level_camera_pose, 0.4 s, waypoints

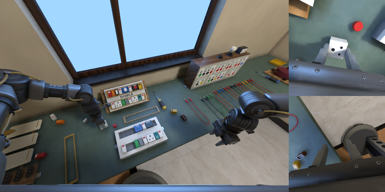R 386 583 212, 0 100 0, 11 0 -99, 50. L -285 662 340, 0 100 0, 55 0 -84, 43. Base. Head 0 48. Camera 704, 0 74 67, 100 0 0
R597646303500600500511500401050 L429665335500600500555500416043 B500500500 E500500

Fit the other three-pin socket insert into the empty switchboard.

L450651320501600500547499412039
